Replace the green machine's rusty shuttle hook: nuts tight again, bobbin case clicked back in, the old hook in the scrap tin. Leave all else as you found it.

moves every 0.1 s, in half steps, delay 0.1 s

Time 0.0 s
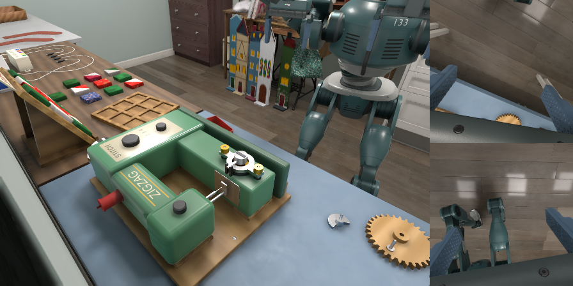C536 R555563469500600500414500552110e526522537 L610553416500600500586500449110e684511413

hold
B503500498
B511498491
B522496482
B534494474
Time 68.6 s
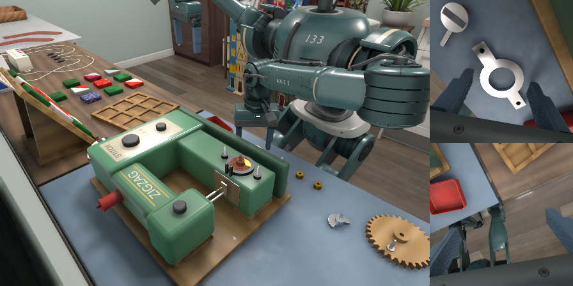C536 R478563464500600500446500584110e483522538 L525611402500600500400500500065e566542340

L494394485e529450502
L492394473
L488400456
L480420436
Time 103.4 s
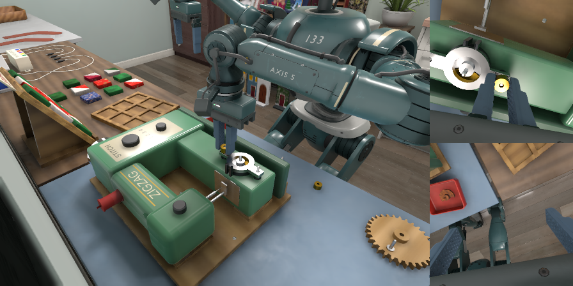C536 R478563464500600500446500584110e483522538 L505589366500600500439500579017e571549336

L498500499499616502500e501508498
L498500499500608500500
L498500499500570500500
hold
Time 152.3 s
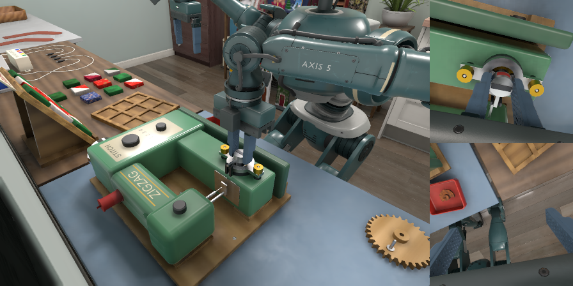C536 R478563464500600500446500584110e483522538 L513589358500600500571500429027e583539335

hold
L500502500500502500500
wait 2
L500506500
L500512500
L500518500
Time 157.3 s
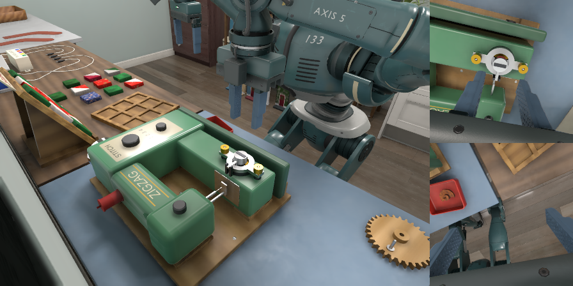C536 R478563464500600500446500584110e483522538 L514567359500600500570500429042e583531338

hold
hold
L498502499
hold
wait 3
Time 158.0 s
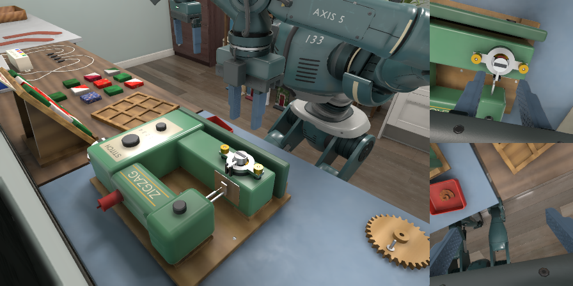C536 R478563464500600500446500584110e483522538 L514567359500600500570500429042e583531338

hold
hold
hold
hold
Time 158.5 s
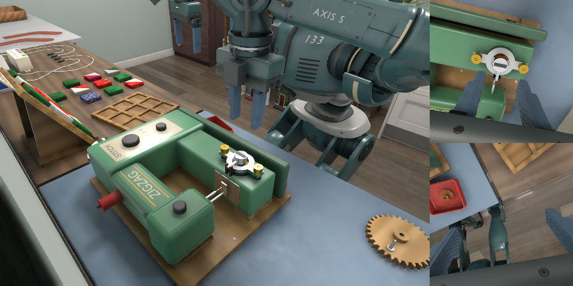C536 R478563464500600500446500584110e483522538 L514567359500600500570500429042e583531338

done
